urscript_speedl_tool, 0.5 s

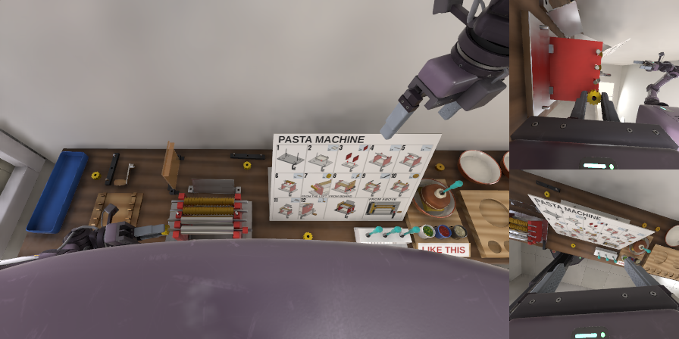R 277 330 260, 0 100 0, 94 0 34, 110. L -249 662 152, 99 0 17, 0 -100 0, 24. Base. Head 0 63. Camera 767, 0 89 45, 100 0 0

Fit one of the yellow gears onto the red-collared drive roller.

speedl(in_tool([0.000, 0.000, 0.000, 0.00, 0.00, 0.00]), a=5) # right
rq_move(0) # right
speedl(in_tool([0.004, -0.001, 0.003, 0.00, 0.00, 0.00]), a=5) # left
rq_move(254) # left
set_base([0.000, 0.000, 0.000])
set_head([0.00, 0.00])
